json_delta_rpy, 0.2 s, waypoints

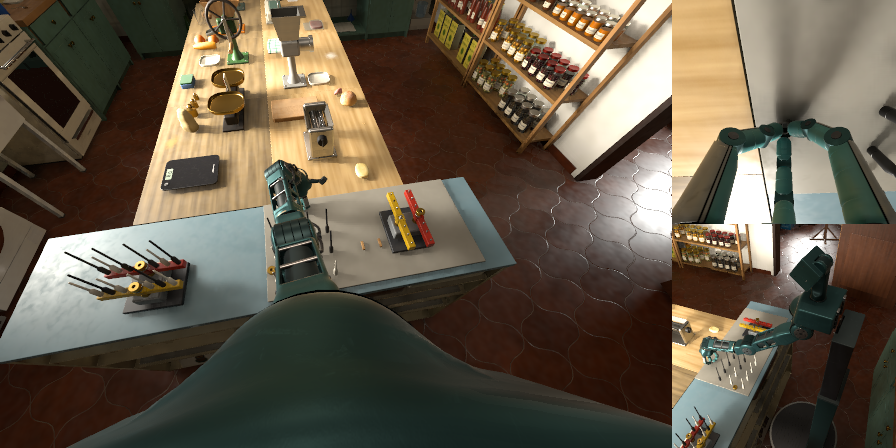R 663 69 27, 0 0 -100, -89 46 0, 9, tips 0 -11 151, 12 7 151, -12 7 151. Base. Camera 100 -7 774, 53 -5 -85, -10 -100 0

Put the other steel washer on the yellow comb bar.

{"arm": {"position": {"x": -0.6, "y": -2.1, "z": 14.6}, "rotation": {"roll": 0.0, "pitch": 0.0, "yaw": -0.5}, "grip": 0.00, "thumb": {"thumb_x": 0.0, "thumb_y": 1.5, "thumb_z": -0.7}, "index": {"index_x": -4.8, "index_y": -2.7, "index_z": -2.3}, "middle": {"middle_x": 4.7, "middle_y": -2.7, "middle_z": -2.3}}}
